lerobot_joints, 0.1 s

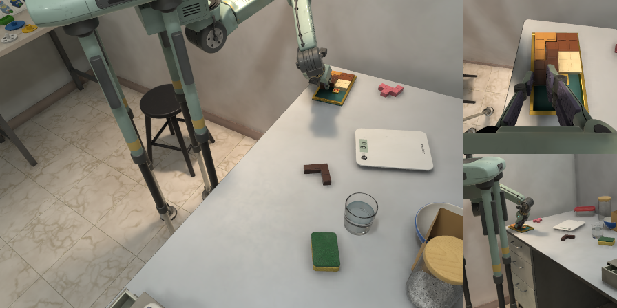R joints -15 107 109 130 -72 -101 27, 608 -157 48, 50 41 -76, 63 -78 0, 23. Torso joints 619. Base. Camera -55 -1129 872, 18 68 -71, 92 -37 -12
{"j1.pos": -15.3, "j2.pos": 106.5, "j3.pos": 109.3, "j4.pos": 129.8, "j5.pos": -72.0, "j6.pos": -100.6, "j7.pos": 27.0, "grip.pos": 19, "t1.pos": 618.8, "forward.pos": 0.0, "left.pos": 0.0, "turn_left.pos": 0.0}

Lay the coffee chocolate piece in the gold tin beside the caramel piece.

{"j1.pos": -15.2, "j2.pos": 105.9, "j3.pos": 110.2, "j4.pos": 129.5, "j5.pos": -71.0, "j6.pos": -100.3, "j7.pos": 26.8, "grip.pos": 16, "t1.pos": 618.8, "forward.pos": 0.0, "left.pos": 0.0, "turn_left.pos": 0.0}
